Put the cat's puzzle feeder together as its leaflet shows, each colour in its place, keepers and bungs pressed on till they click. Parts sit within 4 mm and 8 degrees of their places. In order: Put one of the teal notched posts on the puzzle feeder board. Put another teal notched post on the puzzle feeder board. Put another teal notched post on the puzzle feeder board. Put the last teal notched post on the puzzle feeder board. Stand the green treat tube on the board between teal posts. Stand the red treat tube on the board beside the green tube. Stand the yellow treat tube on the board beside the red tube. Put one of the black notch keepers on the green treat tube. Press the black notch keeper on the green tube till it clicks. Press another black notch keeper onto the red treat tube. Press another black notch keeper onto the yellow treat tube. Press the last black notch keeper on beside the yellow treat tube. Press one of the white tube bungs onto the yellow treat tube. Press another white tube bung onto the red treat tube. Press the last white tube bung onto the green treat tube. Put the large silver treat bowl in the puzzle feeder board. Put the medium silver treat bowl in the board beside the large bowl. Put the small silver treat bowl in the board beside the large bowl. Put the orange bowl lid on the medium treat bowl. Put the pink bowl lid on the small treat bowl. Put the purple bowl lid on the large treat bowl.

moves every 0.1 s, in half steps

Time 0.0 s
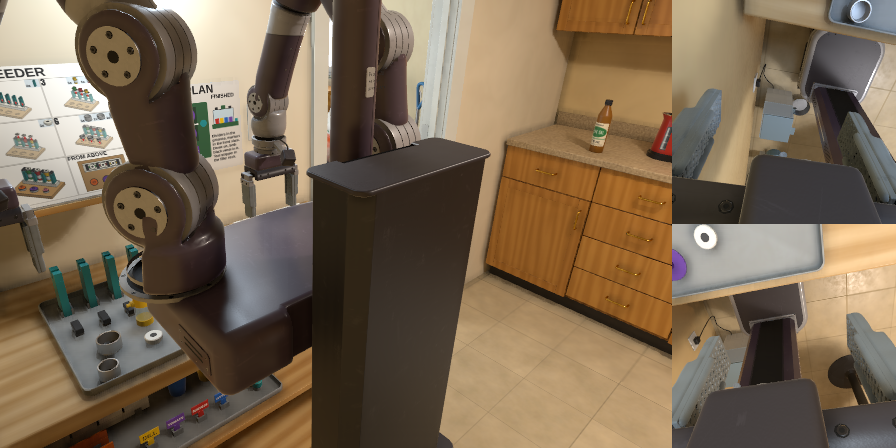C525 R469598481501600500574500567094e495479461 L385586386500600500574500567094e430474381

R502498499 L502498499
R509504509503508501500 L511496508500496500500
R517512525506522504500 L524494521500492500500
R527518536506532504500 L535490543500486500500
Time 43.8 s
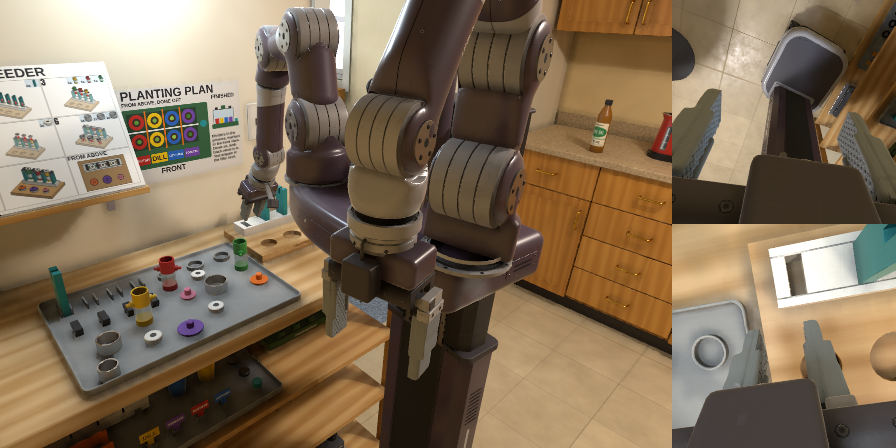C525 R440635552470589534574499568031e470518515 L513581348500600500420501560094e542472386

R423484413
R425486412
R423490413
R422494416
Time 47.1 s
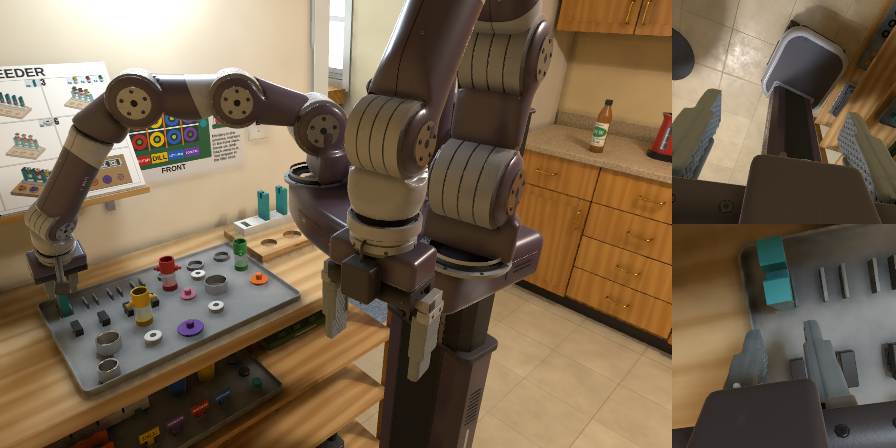C525 R357640460469588535574500567031e417535451 L513581348500600500420500560094e542472386

R472544538
R468542538499498503500
R471536537
R477524529
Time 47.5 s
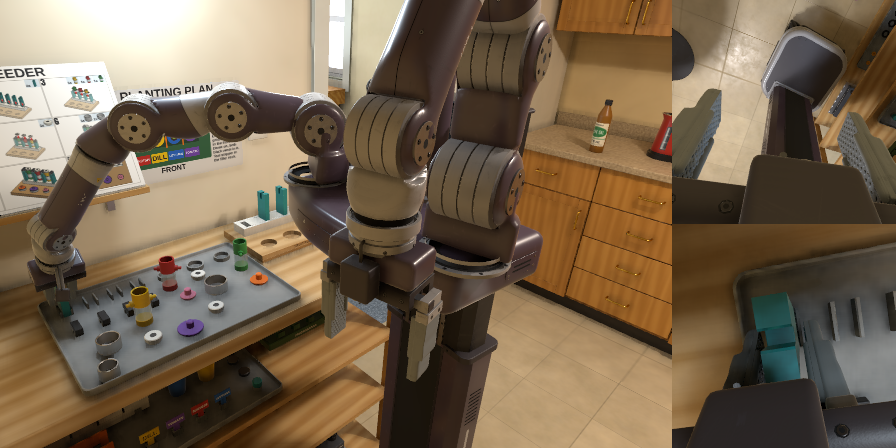C525 R350649468468588534573500568031e415547456 L513581348500600500420500560094e542472386

R485510519
R493502508
hold
hold
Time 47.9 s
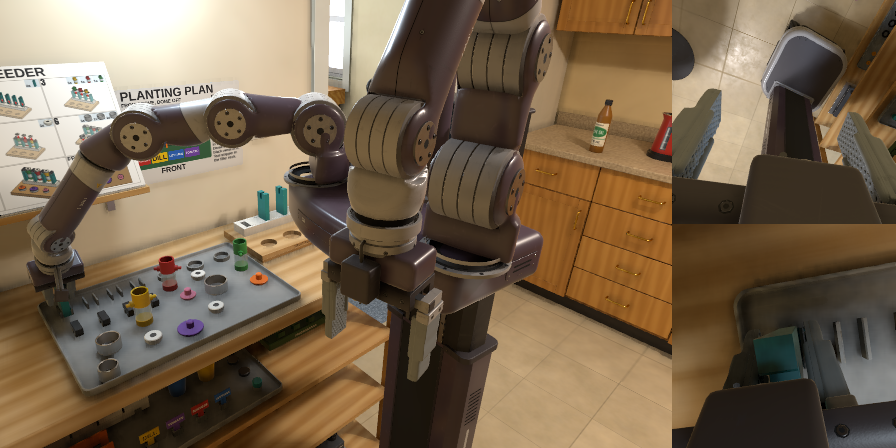C525 R348651470468588534573500568031e414550458 L513581348500600500420500560094e542472386

R503498501
R503498501500500500469
hold
hold
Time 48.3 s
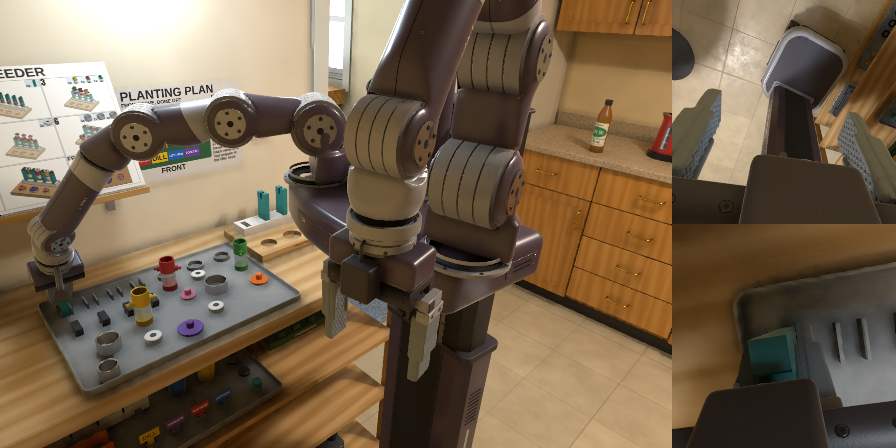C525 R348651470468588534573500568019e414550458 L513581348500600500420500560094e542472386

hold
R502494499
R505476497
R513458489
R535446471
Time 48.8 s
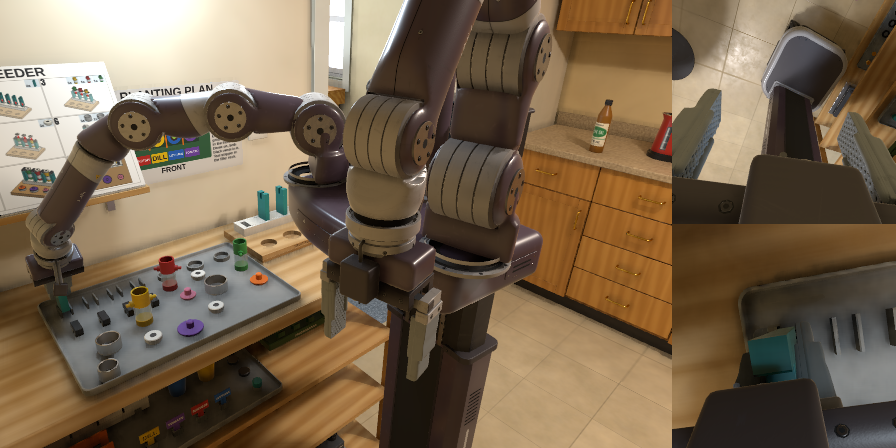C525 R349645469467588534573501568019e415545458 L513581348500600500420500560094e542472386

R558446460
R579444479
R592442510
R597444537
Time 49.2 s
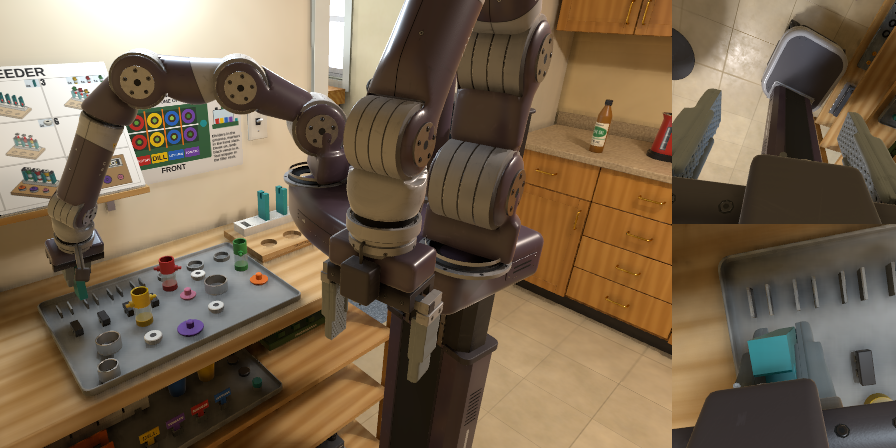C525 R365634466467588534573501569019e420526454 L513581347500600500420500560094e542472386

R595448551
R596454562502502499500
R594460567
R590470573
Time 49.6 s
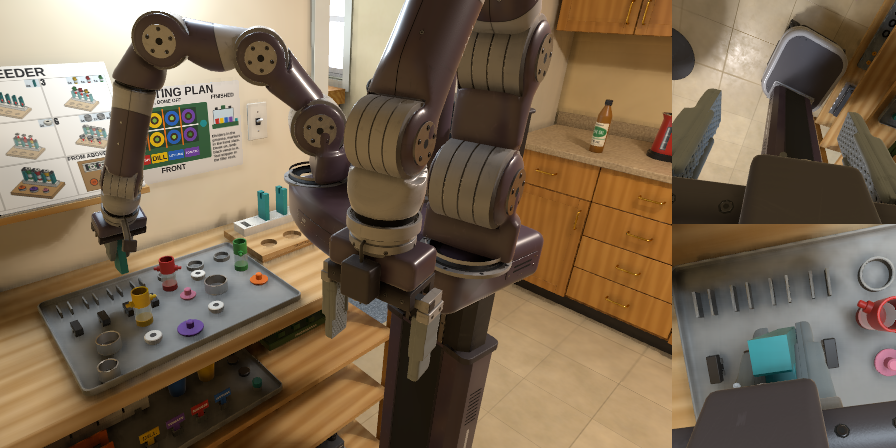C525 R384625479467588534573501568019e428511461 L513581348500600500420500560094e542472386

R588478579e554468554 Le500498500
R582488584
R580494590
R579498590
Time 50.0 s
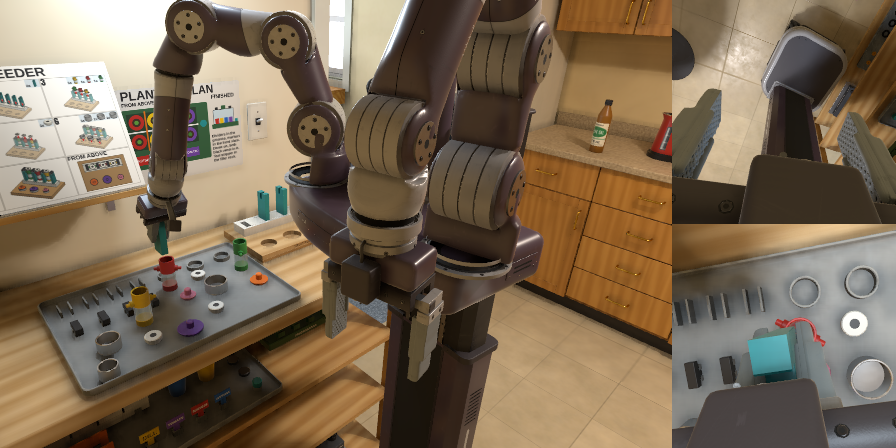C525 R401623497467588534573501568019e439506474 L513581348500600500420500560094e542472386

R580498592
R577498591
R578498593
R573502593
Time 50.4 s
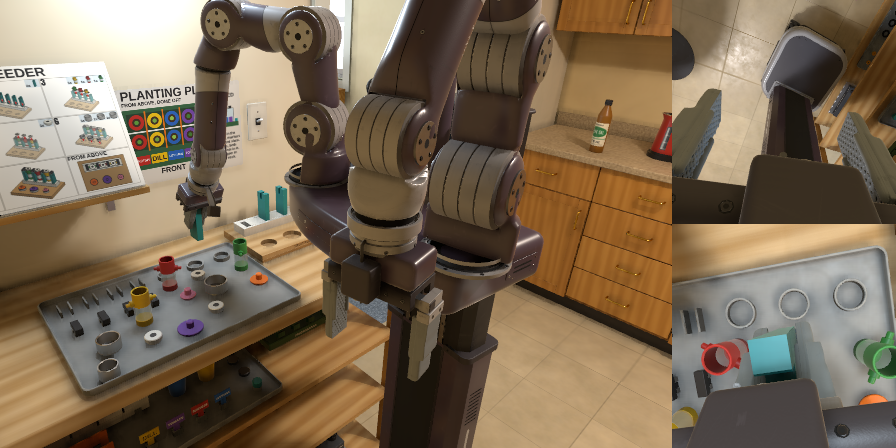C525 R416623516467588534573501568019e452505487 L513581348500600500420500560094e541472385

R571506594e563512554 Le500498500
R566512597
R559516600
R552524604
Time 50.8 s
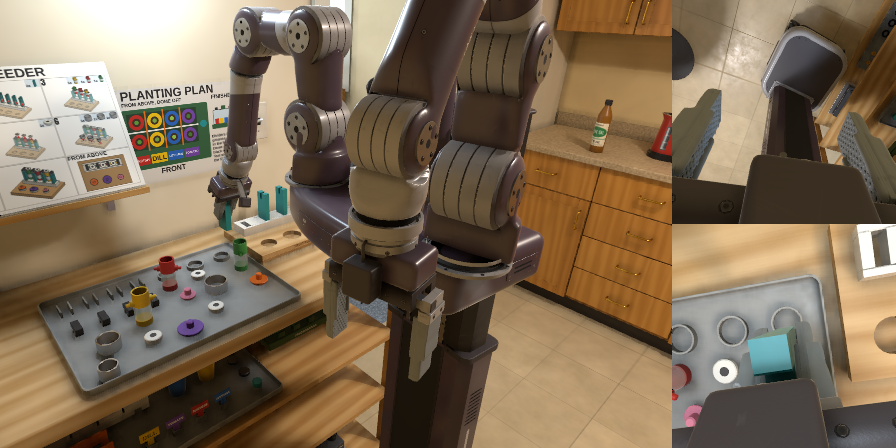C525 R429626537468588533573501568019e463509499 L513581348500600500420500560094e541471385

R547530604
R544532606
R539532601
R533528584
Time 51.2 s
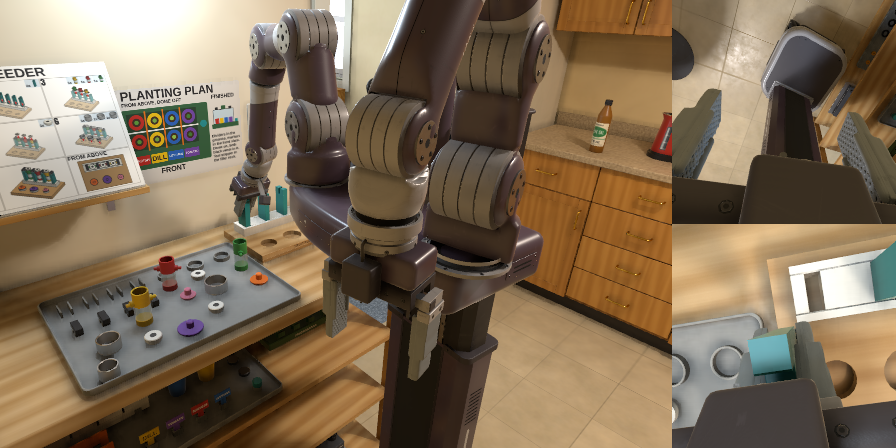C525 R437634558468589534573501568019e468517515 L513581348500600500420500560094e541471385

R525518564
R512508534
R505500511
hold
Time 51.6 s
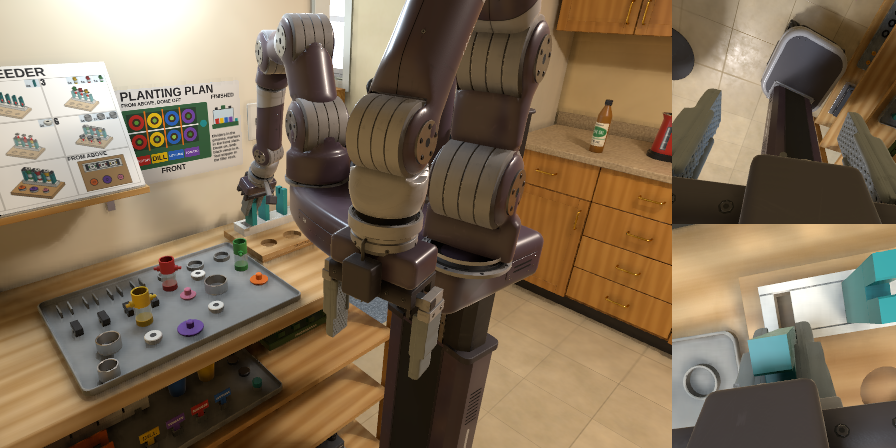C525 R440636564468588534573500568019e469520521 L513581348500600500420500560094e541471385

hold
hold
hold
R500498500
R497498499
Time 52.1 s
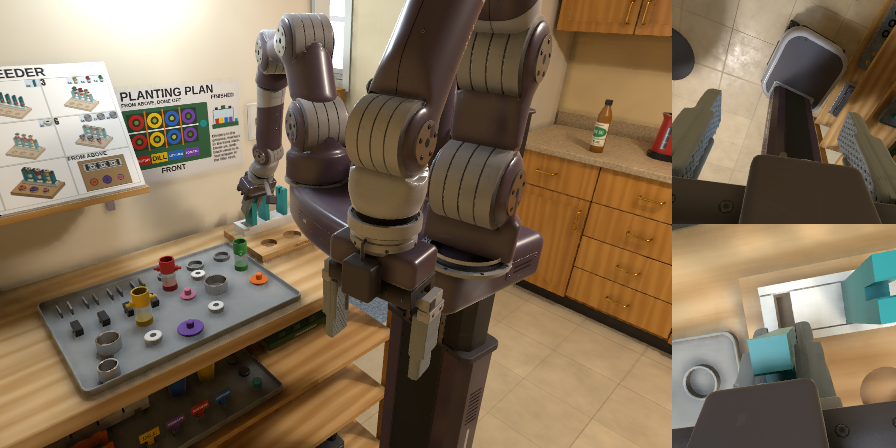C525 R440636564468588534574500568019e469520521 L513581348500600500420500560094e541471385

hold
hold
hold
R489502514
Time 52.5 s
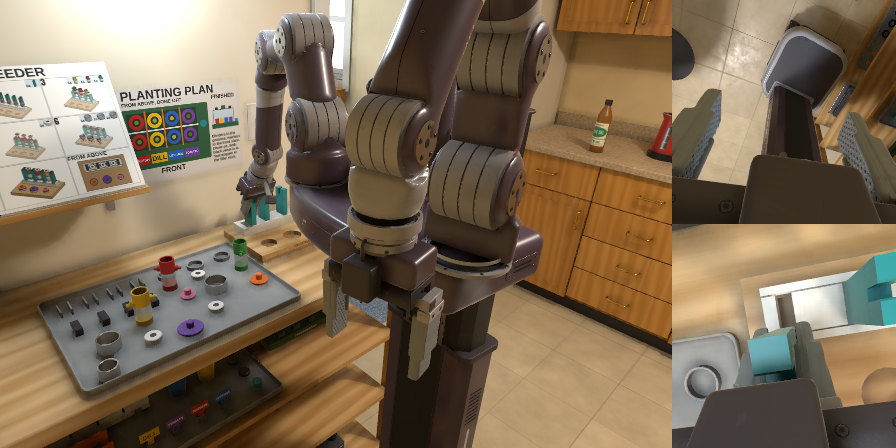C525 R439636564468588534574500568019e469520521 L513581348500600500420500560094e541471385

R478506527
R474512529497500499500
R479516524
R488518513
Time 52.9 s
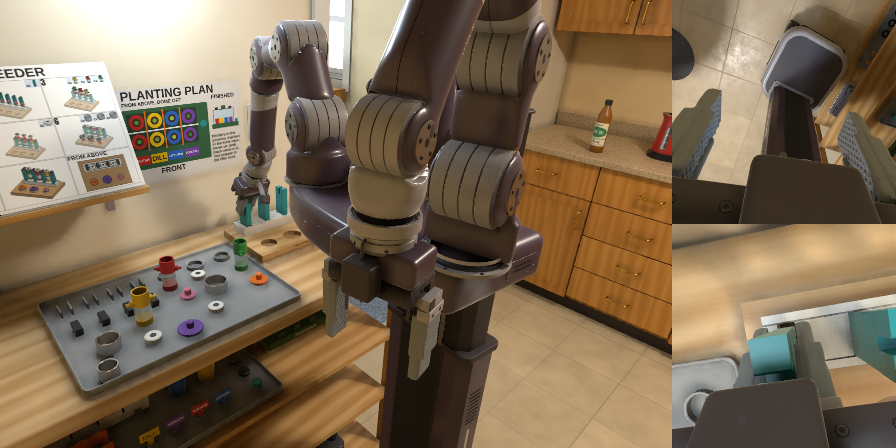C525 R434639571469589533574500568019e465524526 L513581348500600500420500560094e541471385

R496516502
R501508497
hold
hold
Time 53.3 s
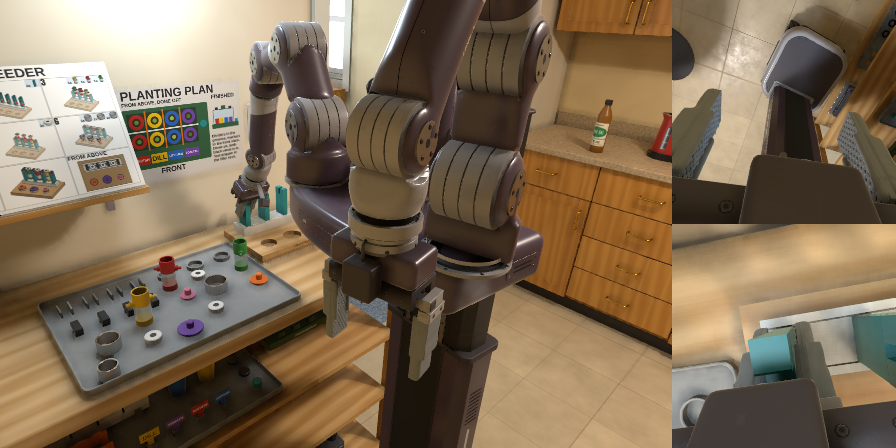C525 R434641571469589534574500568019e465526526 L513581348500600500420500560094e541471385

hold
R501508497
R503516496
R503520496
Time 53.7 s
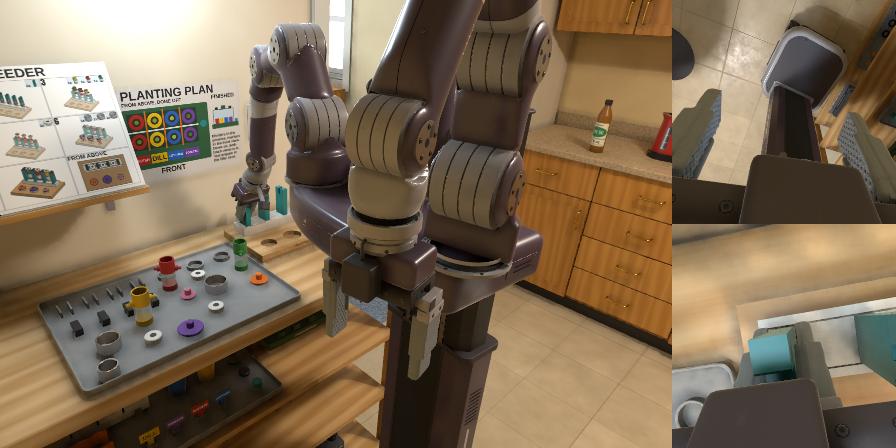C525 R434644571468589534574501568019e465528526 L513581348500600500420500560094e541471385

R501516497
R501510497
R501504497500500500514
R501500497500500500512
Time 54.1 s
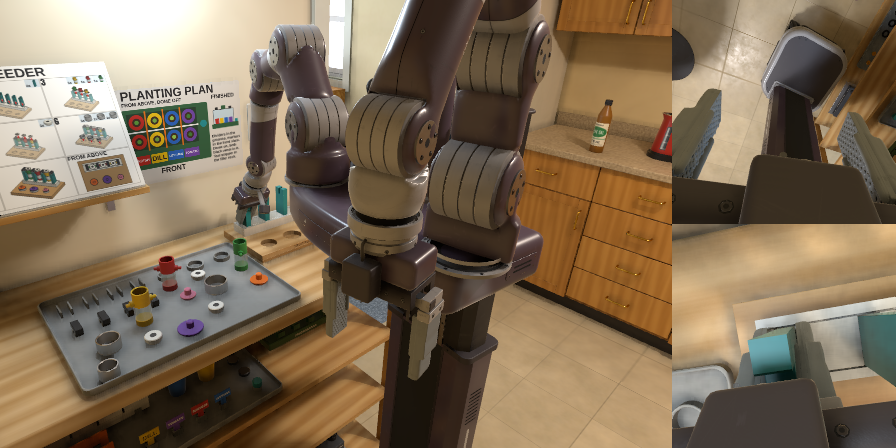C525 R434646570468589534573501568031e465531527 L513581348500600500420500560094e541471385

hold
hold
R504496496
R518486482
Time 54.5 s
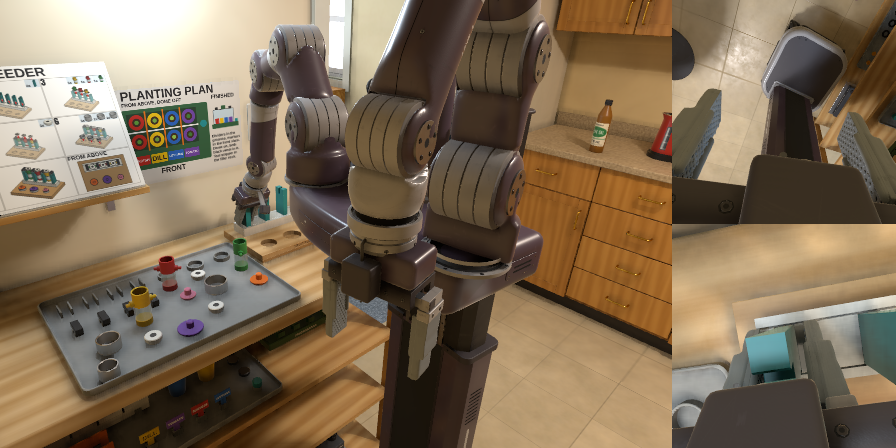C525 R434646570469589533573500568031e465531527 L513581348500600500420500560094e541471385

R533474463
R543466447
R547464437496504497500
R530472431489514492500
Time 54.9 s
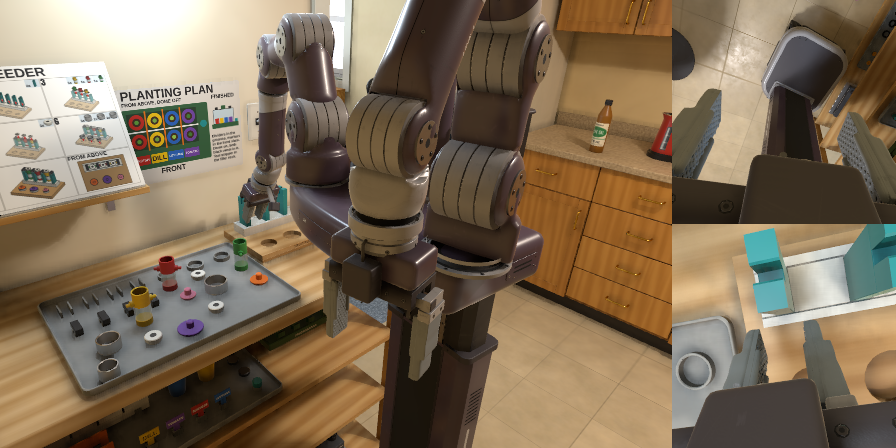C525 R443639559470590533575501566031e470522521 L513581348500600500420500560094e541471385

R508484431484522486500
R496490437482522487500
R490492445481520489500
R490494449481520489500e469478491 Le500498500
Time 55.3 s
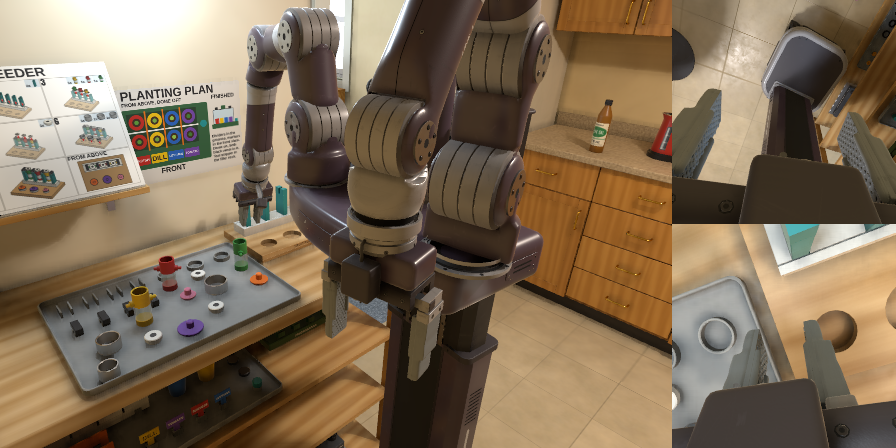C525 R443637547483595525585501553031e467518512 L513581348500600500420500560094e541471385

R490492440480522487500e443466520 Le501500502
R491492433478526487521e428462527 Le501504502
R489490429476528487500e432468521 Le501504502
R488490428475526490500
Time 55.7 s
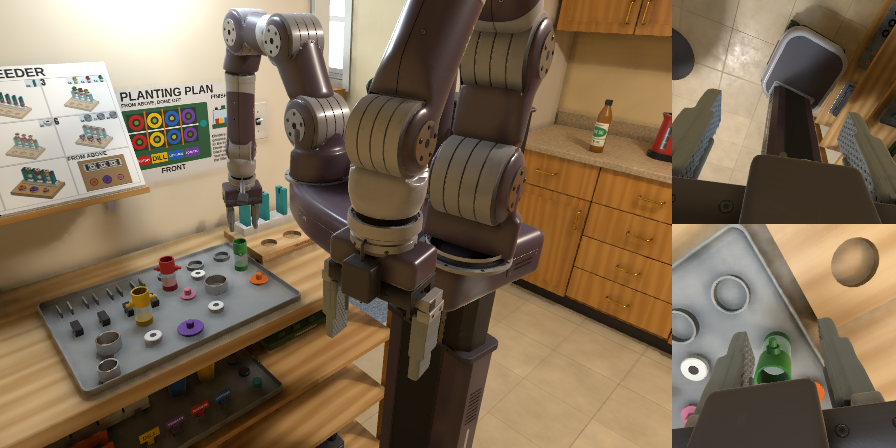C525 R440635533495599512593500536052e454510515 L513581348500600500420500560094e542472386

R488490432476524492500
R490492440479522493500
R496494464487514497500
hold
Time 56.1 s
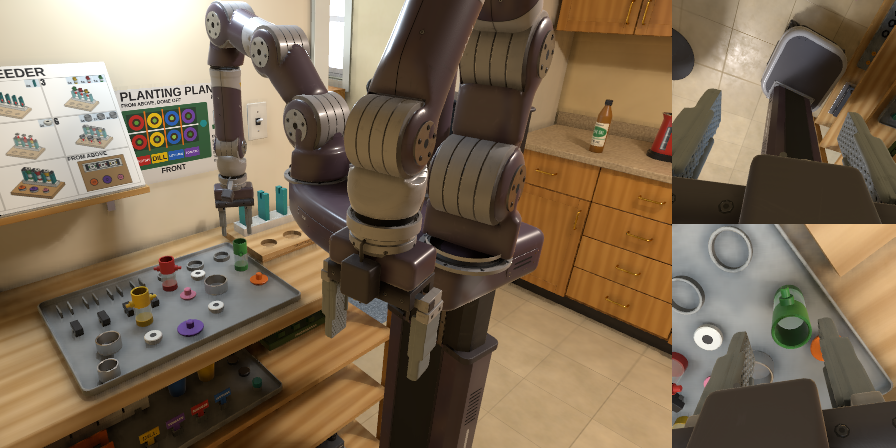C525 R439633523500600501597500524052e446507517 L513581348500600500420500560094e542472386

R501498497498500501500
hold
hold
R503516496
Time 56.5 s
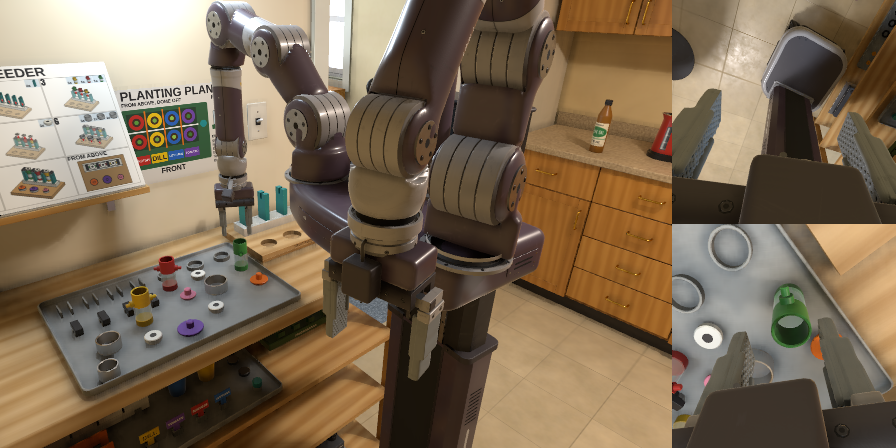C525 R439633523500600500597500524052e446507517 L513581348500600500420500560094e542472386

R508534494
R508540494498500501500
R504536496
R504534498500500500500
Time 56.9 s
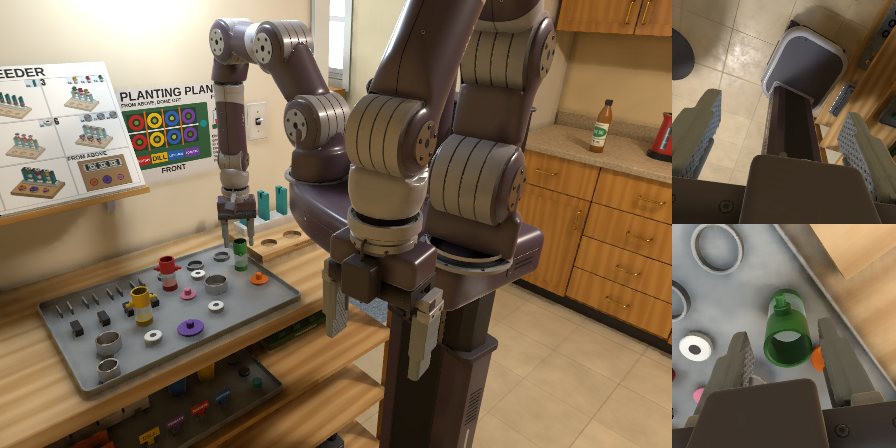C525 R440642522500600499597500524052e447515517 L513581348500600500420500560094e542472386

R502530499
R500518500
R499506498
hold
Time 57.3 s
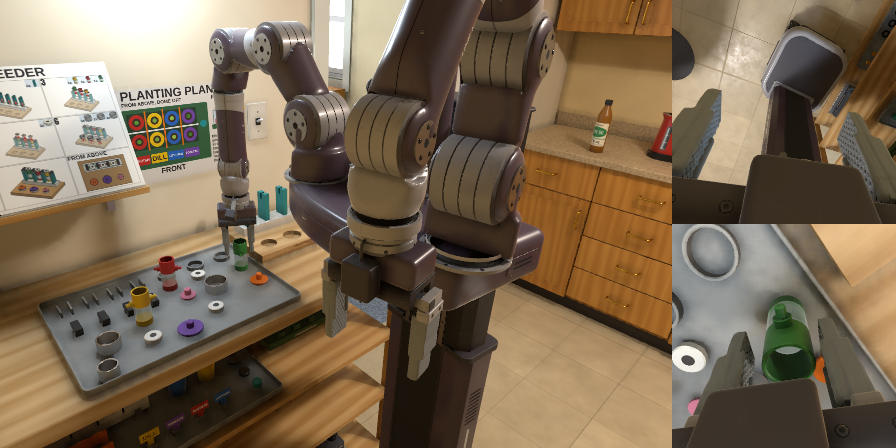C525 R440646522500600500597500524052e447520517 L513581348500600500420500560094e542472386

R502500499
hold
R502498499500500500460
R501498497500500500460
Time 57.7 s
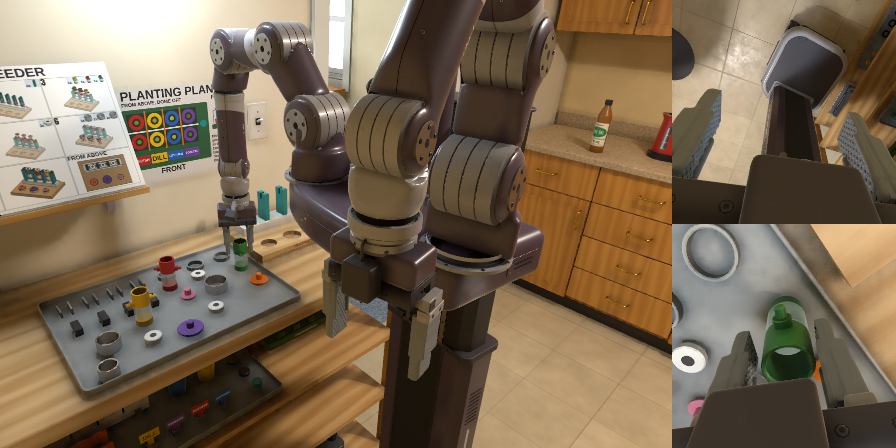C525 R440646523500600500597500524035e447520517 L513581348500600500420500560094e542472386

R501498497500500500460
R502498499500500500490
R502496499500500500490
R503478501500496500490
R503462505500490500500
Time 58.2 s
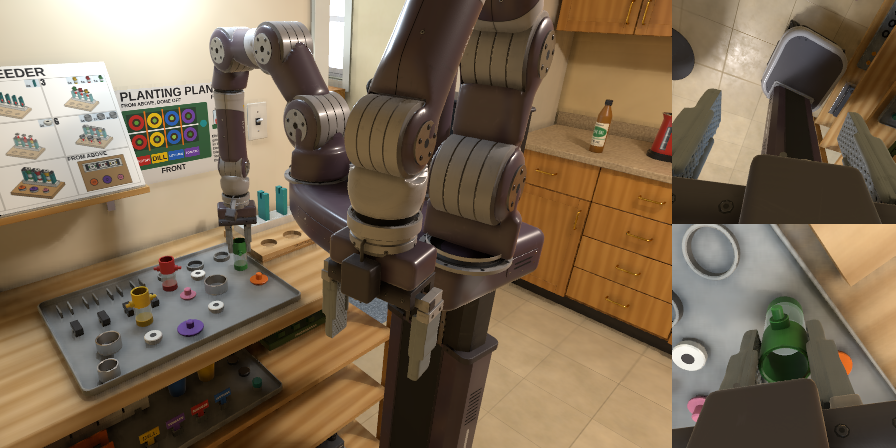C525 R440646522500600499597500525035e447518517 L513581348500600500420500560094e542472386

R505464515500478500500
R507476523500468500500
R507484528500462500500
R507486528500460500500
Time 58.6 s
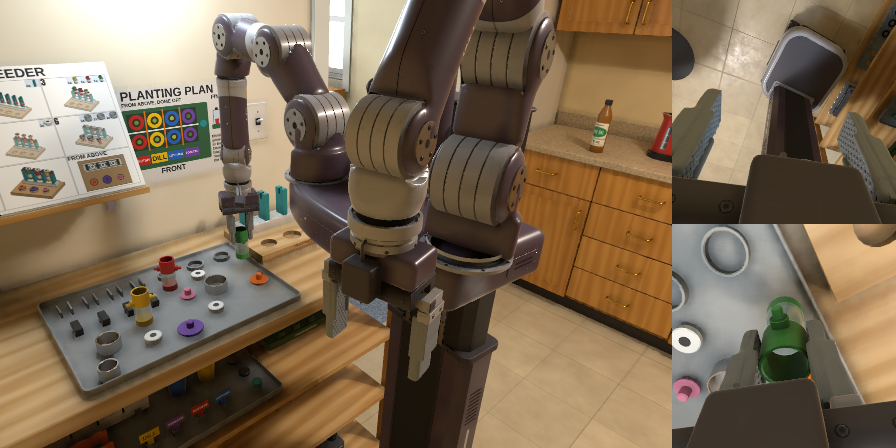C525 R441639527499600499589501545035e448512521 L513581348500600500420500560094e542472386

R507486528502460499500
R505484529502462499500
R506486526500462500500
R506486526500462500500
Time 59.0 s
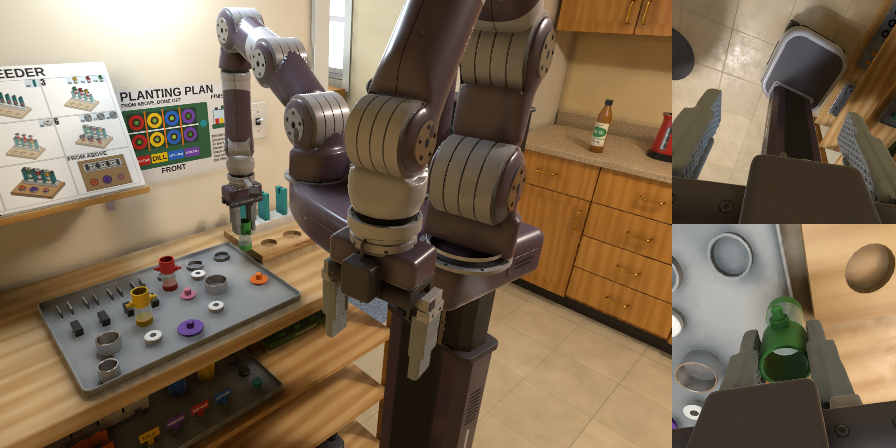C525 R442636533499600499573501569035e449510526 L513581348500600500420500560094e542472386

R507484528502460499500
R507484528502460499500
R507484528501460497500
R508484525501462497500
